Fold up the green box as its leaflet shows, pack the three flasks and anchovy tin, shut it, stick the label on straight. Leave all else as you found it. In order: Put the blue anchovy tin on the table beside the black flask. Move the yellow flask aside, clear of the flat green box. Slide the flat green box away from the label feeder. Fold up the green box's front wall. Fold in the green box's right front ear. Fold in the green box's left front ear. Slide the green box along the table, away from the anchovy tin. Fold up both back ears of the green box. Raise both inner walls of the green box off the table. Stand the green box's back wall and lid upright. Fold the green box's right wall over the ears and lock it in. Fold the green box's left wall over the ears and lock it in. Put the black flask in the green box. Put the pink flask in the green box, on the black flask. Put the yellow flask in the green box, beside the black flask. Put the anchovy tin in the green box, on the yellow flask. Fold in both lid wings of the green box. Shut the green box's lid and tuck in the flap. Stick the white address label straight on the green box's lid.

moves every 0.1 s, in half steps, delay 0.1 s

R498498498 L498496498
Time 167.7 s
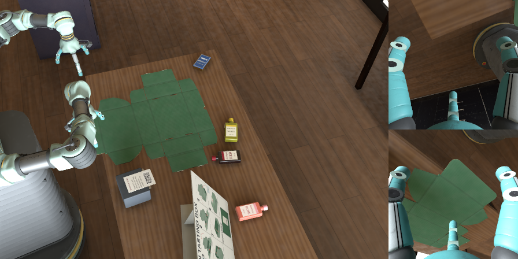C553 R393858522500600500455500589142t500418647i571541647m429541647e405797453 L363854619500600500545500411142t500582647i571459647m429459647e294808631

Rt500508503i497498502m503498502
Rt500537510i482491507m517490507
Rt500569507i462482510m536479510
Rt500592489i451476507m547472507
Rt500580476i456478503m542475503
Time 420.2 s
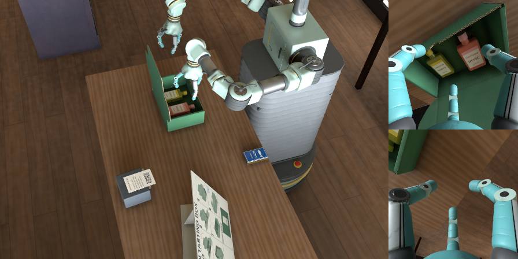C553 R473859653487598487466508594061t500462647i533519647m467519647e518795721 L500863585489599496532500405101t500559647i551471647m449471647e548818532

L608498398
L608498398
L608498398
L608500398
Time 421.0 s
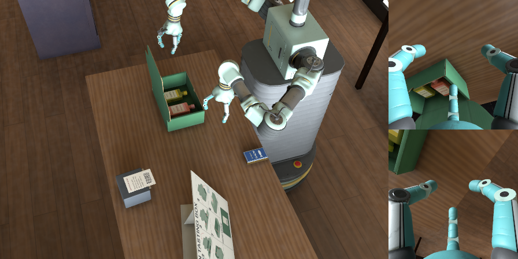C553 R473859653487598487466508594061t500462647i533519647m467519647e518795721 L533863553490599497531500405101t500559647i551471647m449471647e580820500

L606498400
L606502402
L603506403
L599520407
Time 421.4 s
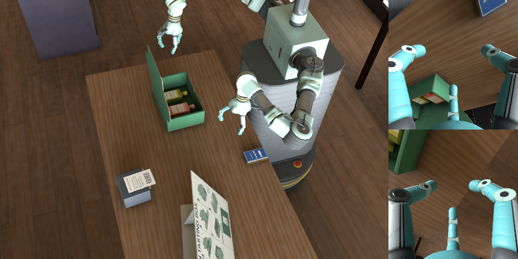C553 R473859653487598487466508594061t500462647i533519647m467519647e518795721 L549863537489599497531500405101t500559647i551471647m449471647e603821490

L593534413500502498500
L584558422
L571574433
L549562456498500500500
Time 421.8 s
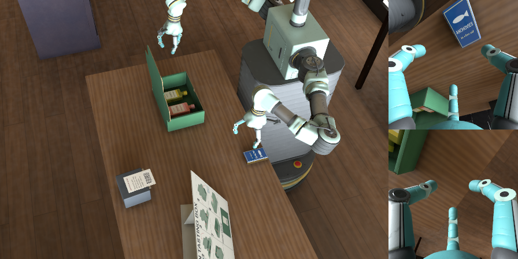C553 R473859653487598487466508594061t500462647i533519647m467519647e518795721 L564868523490599497530501405101t500559647i551471647m449471647e627822486

L528536476
hold
hold
L502498502
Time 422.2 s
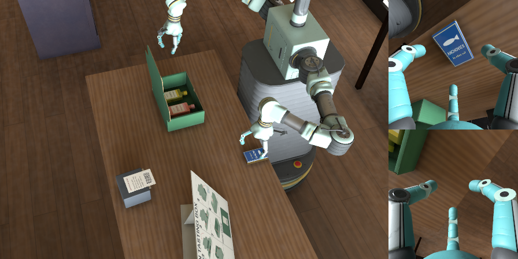C553 R473859653487598487466508594061t500462647i533519647m467519647e518795721 L570876517490599497530500405101t500559647i551471647m449471647e638824487

hold
hold
hold
L500498504
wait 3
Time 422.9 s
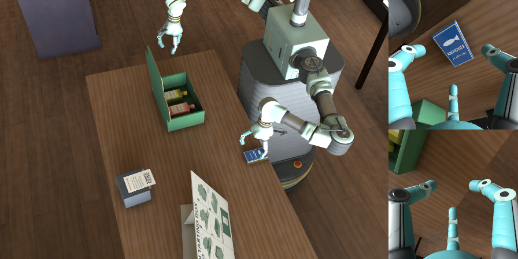C553 R473859653487598487466508594061t500462647i533519647m467519647e518795721 L570876517490599497530500405101t500559647i551471647m449471647e638824487

hold
L502526506
L499552508
L499570508
